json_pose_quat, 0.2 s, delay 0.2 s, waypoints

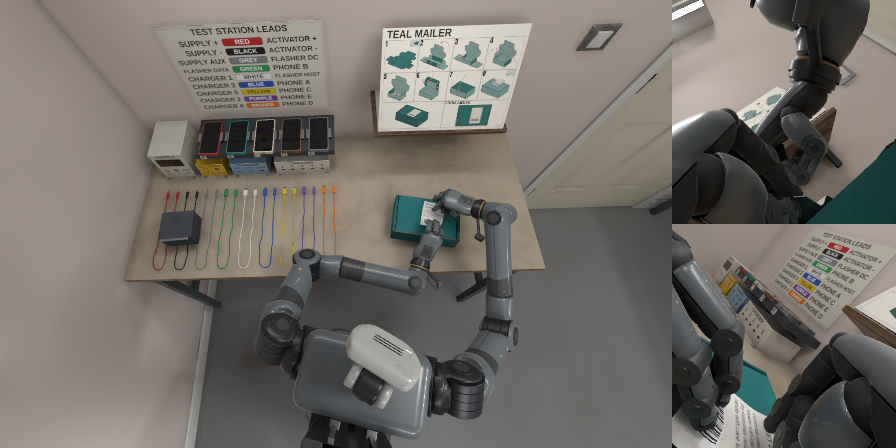R 640 -154 922, 18 44 -88, 29 83 47, 0, tips 23 44 81, 24 48 124, 6 44 75, -13 40 67. L 567 -161 916, 90 -6 -42, -41 16 -90, 0, tips 16 -41 122, 24 -52 124, 6 -57 126, -13 -53 121. Base. Camera 67 38 1940, 39 13 -91, 23 -97 -3
{"right": {"position": [0.640, -0.154, 0.922], "rotation": [0.051, 0.167, 0.956, 0.238], "gripper": 0.000, "thumb": [0.023, 0.044, 0.081], "index": [0.024, 0.048, 0.124], "middle": [0.006, 0.044, 0.075], "ring": [-0.013, 0.040, 0.067]}, "left": {"position": [0.567, -0.161, 0.916], "rotation": [0.393, -0.534, 0.654, -0.364], "gripper": 0.000, "thumb": [0.016, -0.041, 0.122], "index": [0.024, -0.052, 0.124], "middle": [0.006, -0.057, 0.126], "ring": [-0.013, -0.053, 0.121]}, "base": [0.000, 0.000, 0.000]}

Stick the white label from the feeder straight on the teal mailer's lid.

{"right": {"position": [0.641, -0.155, 0.922], "rotation": [0.054, 0.170, 0.954, 0.240], "thumb": [0.023, 0.044, 0.080], "index": [0.023, 0.047, 0.124], "middle": [0.006, 0.044, 0.076]}, "left": {"position": [0.568, -0.162, 0.919], "rotation": [0.397, -0.541, 0.648, -0.360], "thumb": [0.019, -0.048, 0.120], "index": [0.024, -0.045, 0.122], "ring": [-0.013, -0.054, 0.121]}, "base": [0.000, 0.000, -0.001]}
